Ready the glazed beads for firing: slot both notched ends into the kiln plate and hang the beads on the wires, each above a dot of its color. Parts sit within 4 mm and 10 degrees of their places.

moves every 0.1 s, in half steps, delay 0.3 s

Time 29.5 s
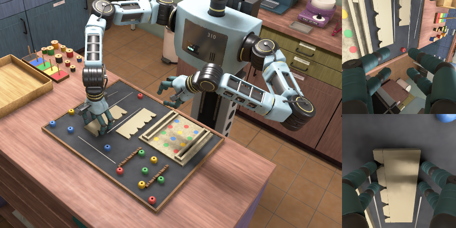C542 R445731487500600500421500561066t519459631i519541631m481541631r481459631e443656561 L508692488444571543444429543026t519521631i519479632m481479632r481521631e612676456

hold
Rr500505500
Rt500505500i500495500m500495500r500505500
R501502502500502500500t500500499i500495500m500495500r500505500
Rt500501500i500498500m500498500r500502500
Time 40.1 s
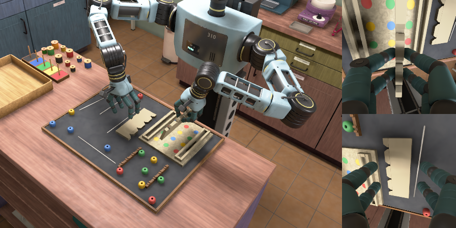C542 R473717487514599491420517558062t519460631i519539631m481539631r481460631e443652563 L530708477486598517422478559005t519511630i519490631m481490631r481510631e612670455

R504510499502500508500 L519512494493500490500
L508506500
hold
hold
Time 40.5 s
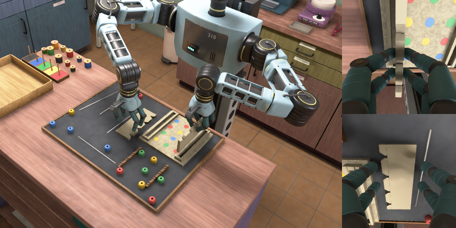C542 R475723484501600500419501558063t519460631i519540631m481539631r481460631e448651555 L539712472502600506420497561005t519511631i519490631m481490631r481510631e612669455

R501498502
hold
hold
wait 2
R499500504
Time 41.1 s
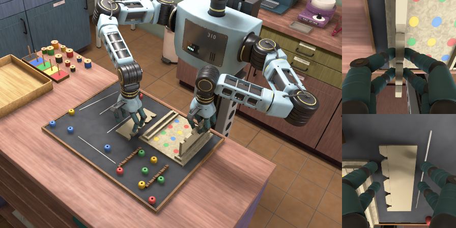C542 R475724484499600500419500558063t519460631i519540631m481539631r481460631e449651554 L540713472504600505420500561005t519511631i519490631m481490631r481510631e612669455

L499494504
hold
R499500504
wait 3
R499504502 L501500502498500501500
R499512502 L501504502
R499524502 L501510502496498501500
R499530502 L501512502
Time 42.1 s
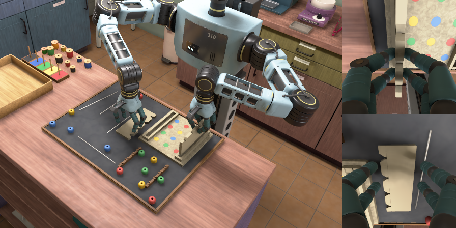C542 R475724485500600500419500558063t519460631i519540631m481539631r481460631e448651554 L540712472504600505420500561005t519511631i519490631m481490631r481510631e612669455

R499530502 L500512500
R501526502 L499510498
R501518502 L498508499
R501512504 L498504499499500502500
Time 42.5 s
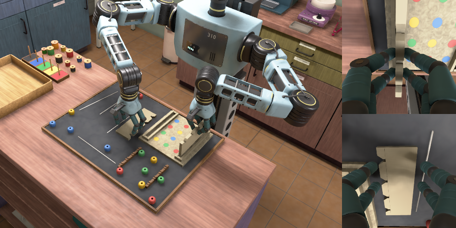C542 R475728484500600500419499558063t519460631i519540631m481539631r481460631e448654554 L540715472503600504420500560005t519511631i519490631m481490631r481510631e612670455

R501506502 L498502501497500503500
L501502502
L501502504495500504500
L501504504495500504500
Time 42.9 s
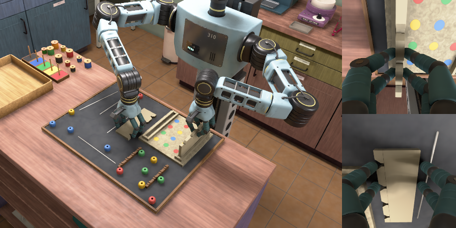C542 R475731484500600500419500558063t519460631i519540631m481539631r481460631e448655553 L540716471503600504420500560005t519511631i519490631m481490631r481510631e613670455

L501504504495500504500
L501504504495500504500
L501504504495500504500
L501506504
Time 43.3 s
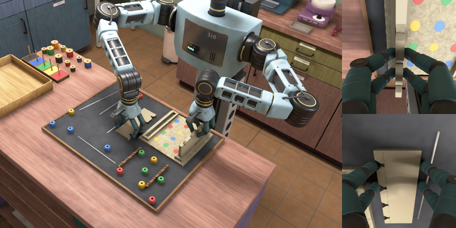C542 R475731484500600500419500558063t519460631i519540631m481539631r481460631e449655553 L540717471502600502420500560005t519511631i519490631m481490631r481510631e613671455

L501506504
L501504504
Rr500499499
hold
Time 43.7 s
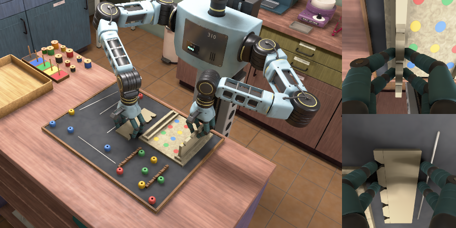C542 R475731484500600500419500558063t519460631i519540631m481539631r481460631e449655553 L540719472500600500420500560005t519511631i519490631m481490631r481510631e614671456

hold
R499500504500502500500t500505500i500495500m500495500r500505500 Lt500489495i500519490m500519491r500482491
L501498502498502501500t500496498i500507497m500507497r500494497
Rt500505500i500495500r500506501 Lt500501500i500499500m500499500r500501500
Rt500499500i500500501m500495500r500500501 Lt500503500i500497500m500497500r500503500
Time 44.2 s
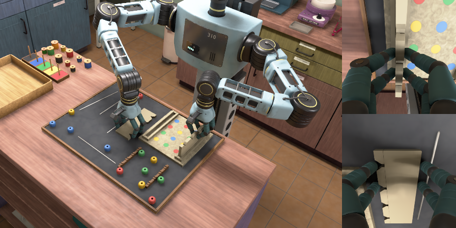C542 R475732484500600500419500558063t519460631i519540631m481539631r481460630e449655553 L540719472500600500420500560005t519511631i519490631m481490631r481510631e614671456

R501500502t500504500i500493500m500494500r500506500 Lt500505500i500495500m500495500r500504500
Rt500511498i500482497m500483497r500517497 Lt500509500i500490500m500490500r500509500
Rt500519497i500472494m500474494r500528494 Lt500506500m500492500r500507500
Ri500471492m500472493r500528493 Li500494500
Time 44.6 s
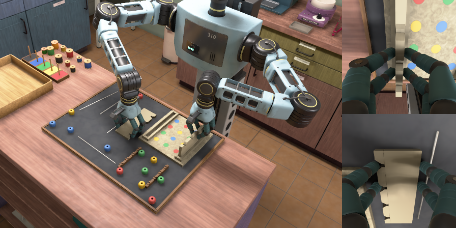C542 R475731485500600500419500559059t519462631i519538631m481537631r481462631e448655553 L540719472500600499420500560010t519514631i519488631m481487631r481513631e615671456

Ri500472493 Li500498500m500498500
hold
hold
hold
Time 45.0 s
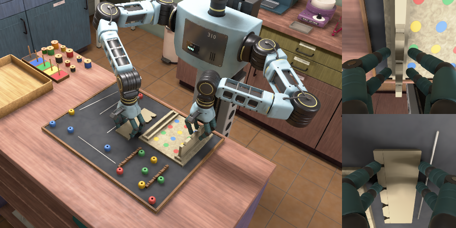C542 R475732484500600500419500559052t520466630i519535631m481535631r481465631e449655553 L540719472499600499420500561026t519521631i519479631m481479631r481521631e615671456

hold
R501498502 L501496504
R501494502 L501490504
R501488502499498498500 L499480502501498502500
R501476502 L497464503
R501464504496500495500 L495450506504498505500
R506452505490500488500 L484436511510500512500
R508444506483502478500 L470428517517500522500
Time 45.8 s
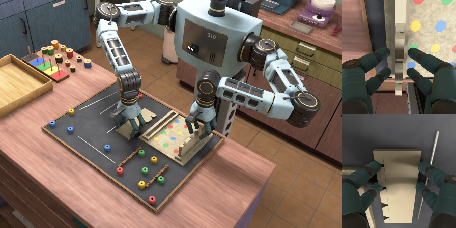C542 R475731484500600500419500559052t520466630i519535631m481535631r481465631e448655553 L540718472499600499420500560026t519521631i519479631m481479631r481521631e615671456

R512440507475502464500 L449424525527502536500
R512438507468502453500 L432422532536502546500
R517440508461502445500 L421424538542502552500
R519440507458502442500 L416424539546502557500
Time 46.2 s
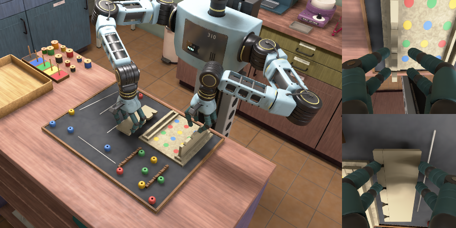C542 R476723484508599493419510558052t520466630i519535631m481535631r481465631e444653560 L537707473491599505420490560026t519521631i519479631m481479631r481521631e615668456

R520440505458504443500 L416434541544500556500
R523442500464502448500 L420448540540500551500e498520501
R526448495472502460500 L430472539530500539500
R527454492479502471500 L440494536521500529500
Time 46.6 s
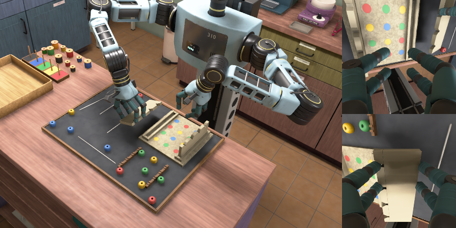C542 R480713485537589472429546553052t520466630i519535631m481535631r481465631e437659575 L523694480463589528430454554026t519521631i519479631m481479631r481521631e615670456

R522464491489502483500e499502504 L457512529513500517500
R519474492 L471518523
R511484495499500496500 L486514515
L496508507
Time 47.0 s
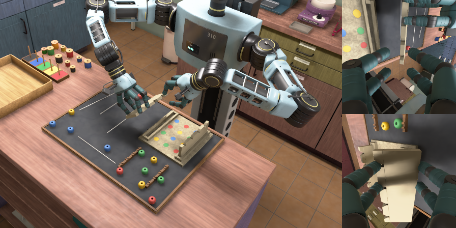C542 R484705483554573458442569544052t520466630i519535631m481535631r481465631e436663581 L511689486446573542442431544026t519521631i519479631m481479631r481521631e613673455

Rt498516497i501473493m501474493r501527493
Ri501473493m501474493r501527493
Ri501472493m501474493r501527493
Ri501472493m501474493r501527493
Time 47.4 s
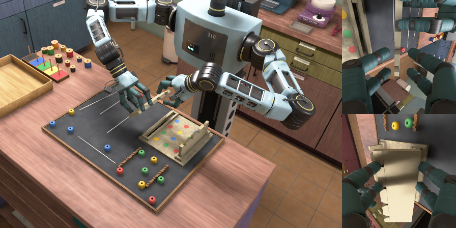C542 R486702482556571457444570543052t520466630i519535631m481535631r481465631e436662580 L508692488444571543444429543026t519521631i519479631m481479631r481521631e611674455

Ri501472493m501473493r501527493
Ri501472493m501473493r501527493
Ri501472493m501473493r501527493 L502502501
Ri501472493m501474493r501527493
Ri501472493m501474493r501527493
Ri501472493m501473493r501527493
Ri501472493m502473493r502527493
